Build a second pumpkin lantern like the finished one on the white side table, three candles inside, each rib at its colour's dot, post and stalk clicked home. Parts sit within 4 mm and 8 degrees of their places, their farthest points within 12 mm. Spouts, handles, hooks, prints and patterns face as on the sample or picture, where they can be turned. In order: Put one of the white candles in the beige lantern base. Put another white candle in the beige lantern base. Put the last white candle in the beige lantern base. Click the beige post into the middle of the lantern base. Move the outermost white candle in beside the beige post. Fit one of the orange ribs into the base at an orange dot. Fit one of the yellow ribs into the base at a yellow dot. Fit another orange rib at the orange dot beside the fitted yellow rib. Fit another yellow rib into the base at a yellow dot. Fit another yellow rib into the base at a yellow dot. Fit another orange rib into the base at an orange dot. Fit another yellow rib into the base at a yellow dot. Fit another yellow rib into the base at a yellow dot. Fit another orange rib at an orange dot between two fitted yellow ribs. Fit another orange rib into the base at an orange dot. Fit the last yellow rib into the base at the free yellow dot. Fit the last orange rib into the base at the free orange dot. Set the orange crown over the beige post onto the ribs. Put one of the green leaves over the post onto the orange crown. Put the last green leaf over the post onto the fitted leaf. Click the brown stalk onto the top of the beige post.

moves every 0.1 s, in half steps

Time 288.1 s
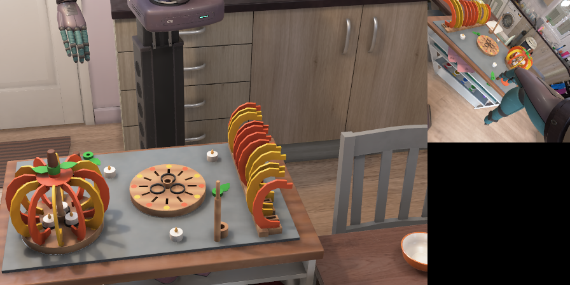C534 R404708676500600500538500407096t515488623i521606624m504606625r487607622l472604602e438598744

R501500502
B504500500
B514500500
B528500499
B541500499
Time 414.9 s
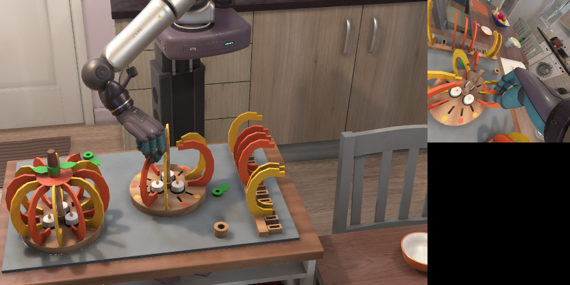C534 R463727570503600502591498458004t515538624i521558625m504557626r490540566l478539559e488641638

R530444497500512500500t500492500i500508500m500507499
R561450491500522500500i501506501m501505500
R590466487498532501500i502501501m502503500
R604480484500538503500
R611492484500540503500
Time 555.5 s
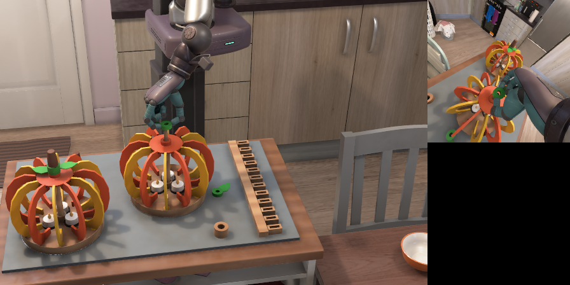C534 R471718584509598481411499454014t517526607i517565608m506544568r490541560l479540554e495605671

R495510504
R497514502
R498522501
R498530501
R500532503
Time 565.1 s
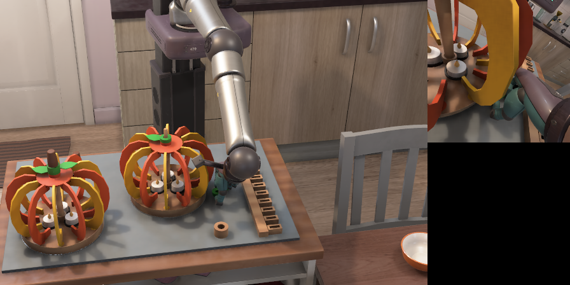C534 R504770584479598505498494600023t516520607i517574608m506544574r490540566l479539559e507685633

R500502503
hold
R500500503501500502500
hold
hold
R498500504500500500500t500499500
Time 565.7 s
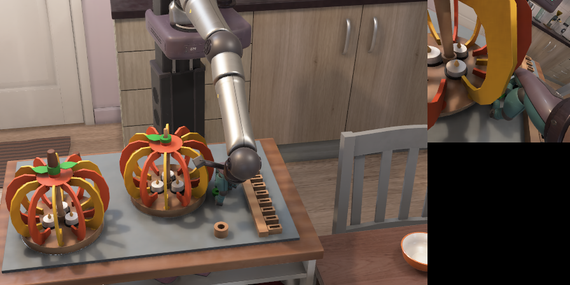C534 R504770584479598505498494600023t517521606i517574608m506544574r490540566l479539559e507687633

hold
hold
hold
Rt500504500i500495500
hold
Rt500505500i500495500
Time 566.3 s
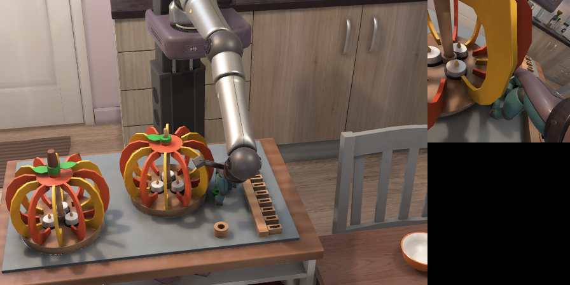C534 R504770584479598505498494600020t517522606i517570608m506544574r490540566l479539559e507686633

Ri500495500
Ri500495500
Rt501502500i501495500
Rt500499500i500499499
Rt500502499i500498498m500500498r500500498l500500499
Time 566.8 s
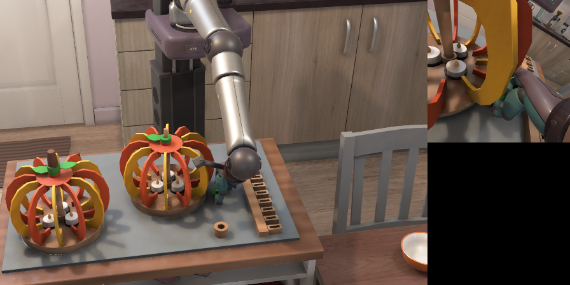C534 R504770584479598505498494600015t517525606i518565608m506544574r490540566l479539559e507686633

Rm500500497r500500497l500500497
R497488502t500504499i500496499m500500497
R498478504m500500497r500500497l501500497
R500468503t500501500i500497500m500500497r500500497l501501498
R500470503m500500497l500501498
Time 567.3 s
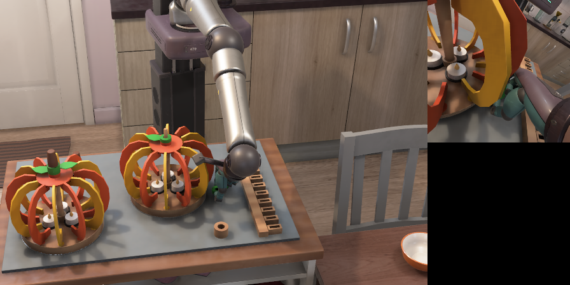C534 R504767584479598505498494600014t517526606i517566608m507544569r490540562l479539556e508683633

R498478501r500501498
hold
hold
R500498503
hold
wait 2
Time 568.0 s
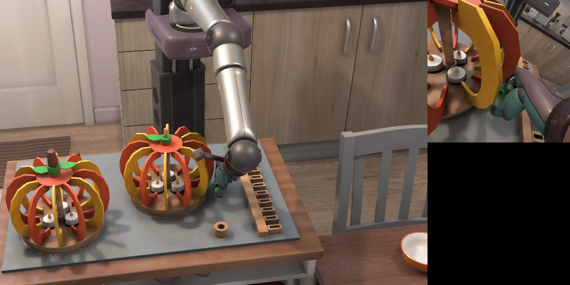C534 R504765584479598505498494600014t517526606i517566608m507544568r490541560l479540554e508680633

R508476517
R518452534500502500500
R529424551500506500500
R527408559500512500500e519370528
R520396560500516500500e495368529
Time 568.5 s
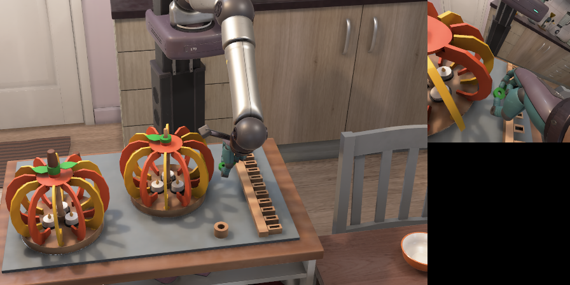C534 R509751593479598506502495600014t517526606i517566608m507544568r490541560l479540554e513662636

R508388554500520500500e476374531
R491384544500526500500
R474384532500534500500i501496498
R455390517500538500500t500503499i501495498m500500499r499501499l500500499
R437398503500542500500i501494498m500501498r499501498
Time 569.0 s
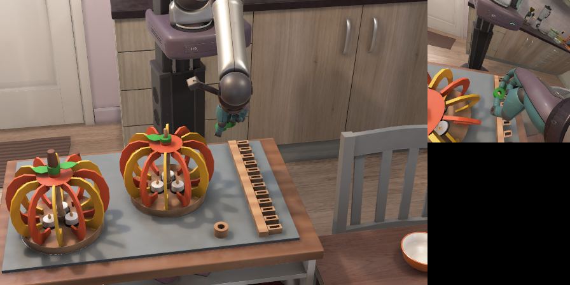C534 R504726601480598510525495597014t517526606i518566608m507544567r490542560l478540554e506636643

R420412488500542500500i501495499l500501499
R409426476501544502500t499501499i500496499e441488495
R401442462501544502500m500499501r500500501l501500501e437512483
R395460454500542500500m500499502e432530473
R395484447500538500500i501496498r500499501
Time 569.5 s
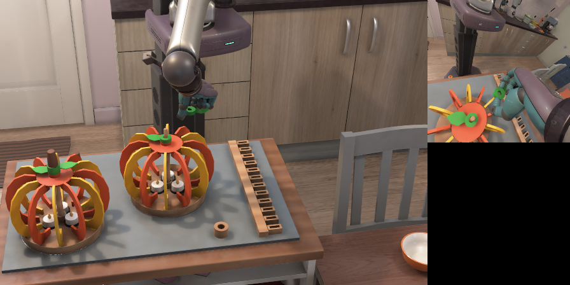C534 R484712593485598516556495583014t517526606i517566608m507544567r490542560l479541554e492633642

R402508446500534500500
R429528456498526501500t500502499
R457540470498516501500i501495498
R484530485t500503499m500500499r500501499l500500499
Rt499501499i500496499
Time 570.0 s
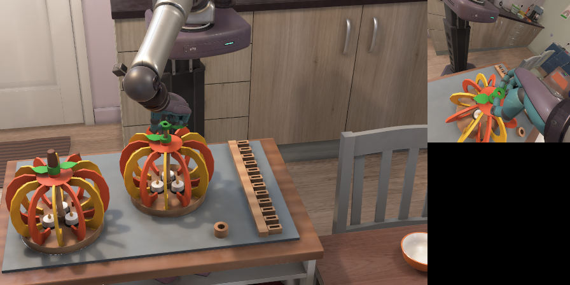C534 R471718585487597518568496573014t517526607i518566608m507544567r490542559l479540554e480646636

Rl501500500
Rm500500501r500500501l500500501
hold
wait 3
R502498503
hold
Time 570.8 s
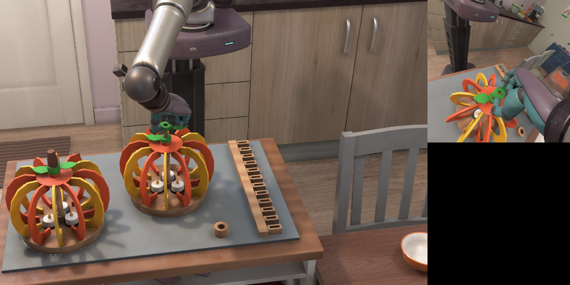C534 R472718585487598518568496573014t517526607i517566608m507544568r490542560l478540555e480647636

hold
hold
R498500504500498500500
hold
R498506504500498500500
R500510503
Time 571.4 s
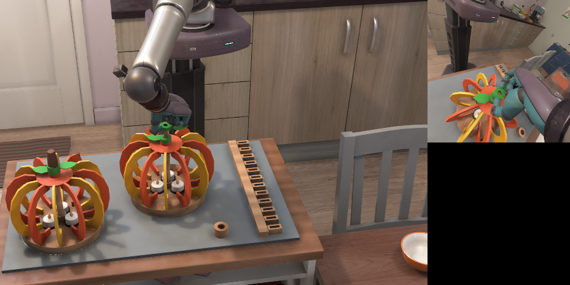C534 R471719585486597518567496574014t517526607i517566608m507544568r490542560l478540555e480647635

R500518503
R500522503
R501522504
R501520504
R500516503
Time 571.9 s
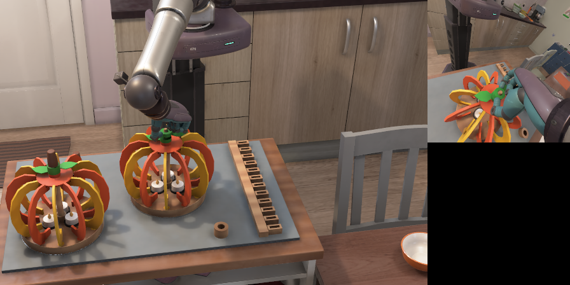C534 R471723585486597518567496574014t517526607i517565608m507544568r490542560l478540555e480648635

R500512503
R500506503
hold
hold
hold
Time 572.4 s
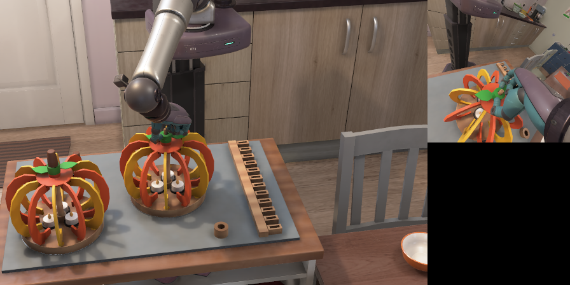C534 R471725585486597518567496574014t517526607i517565608m507544568r490542560l478540555e480649634

Ri500498499
Rt500501500i500499500
Rt500498500i500502500
Rt500495501i500504500
Rt499493500i499509499m500500502r500499501l500500501
Ri499507499m500500504r500500502l500500502
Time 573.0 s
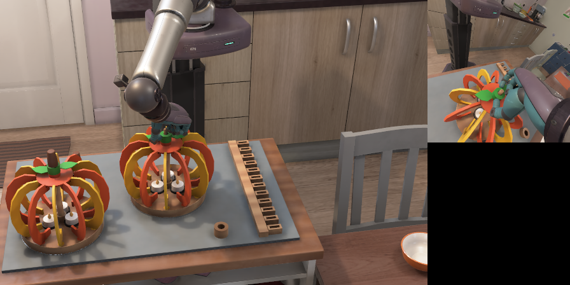C534 R471725585486597518567496574021t517522607i517570608m507544568r490542560l478540555e480649634

Rt500498499m500500505r500500502
Rt500501500i500500499r500500502
R500496503t500501500i500499500m500500502r500500502l500500502
R500488503t500501500m500500501r500500502
R501478502m500500501r500500502
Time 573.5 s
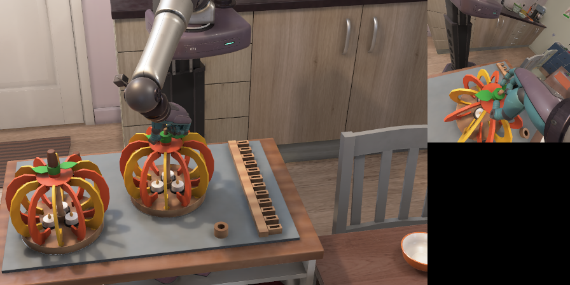C534 R471724585486597518567496574024t516520607i516574608m507544573r490542564l478540558e480649635

R501468502l501500501
R500460503r500499501
R500454503r500499501l501499501e488482507
R500460503e478484507
Re479492506
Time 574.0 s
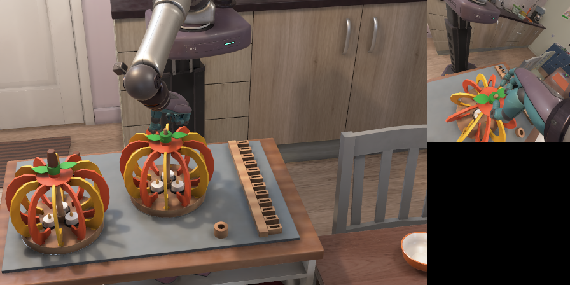C534 R471716585486598517567496574023t516520606i516573608m507544574r490541566l479540559e478645636

R500490503
hold
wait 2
Rt500499501i500501502m500500501
Rt501495508i500508510m499501512
Rt502485516i503520517m498510532
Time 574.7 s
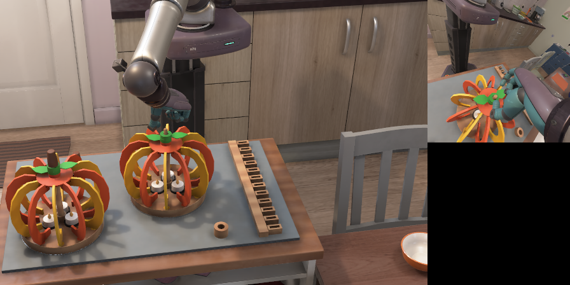C534 R471715585486597518567496574026t516519609i516576611m506543577r490540566l479539559e477645637

Rt500474516i503527514m499539547
Rt498474509i505522506m501559538
Rt498483501i506511500m502545519
Rt498492498m501526502
Ri502501500m500511499
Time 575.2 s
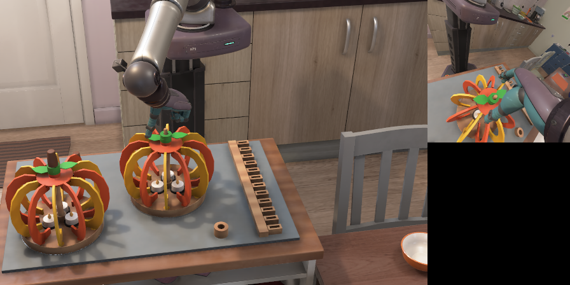C534 R471715585486597518567496574096t516489624i523605625m506599626r490540566l479539559e477645637

hold
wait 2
Rm500501500
hold
R493494508500504500500t500515501i500489500m500489500
R478486514499510498500t500516501i500488500m500488500
